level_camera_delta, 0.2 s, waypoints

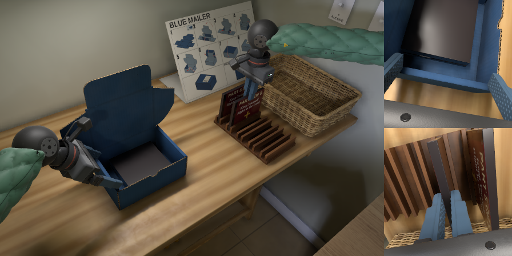R 229 615 847, 0 100 0, -64 0 77, 10. L -180 651 540, 52 76 39, 61 0 -80, 110. Base. Camera 751, 5 67 74, 100 -7 0

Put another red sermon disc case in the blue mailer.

R497466498500501500491 L501508500499500500501 B500500500
